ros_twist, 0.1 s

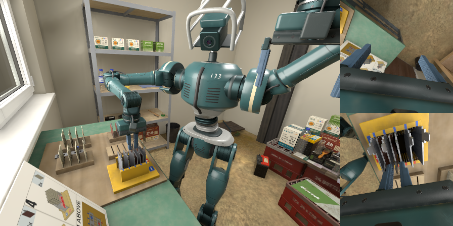R 390 -163 972, 1 -1 -100, 92 -39 1, 15. L 372 309 1306, 0 0 -100, 0 100 0, 110. Base. Camera 755 288 1350, -76 -54 -36, -59 80 5

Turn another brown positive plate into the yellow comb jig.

right_twist: {linear: {x: 0.000, y: -0.001, z: 0.068}, angular: {x: 0.00, y: 0.00, z: 0.00}}
right_gripper: {position: 0.015}
left_twist: {linear: {x: 0.000, y: 0.000, z: 0.000}, angular: {x: 0.00, y: 0.00, z: 0.00}}
left_gripper: {position: 0.110}
cmd_vel: {linear: {x: 0.000, y: 0.000}, angular: {z: 0.00}}
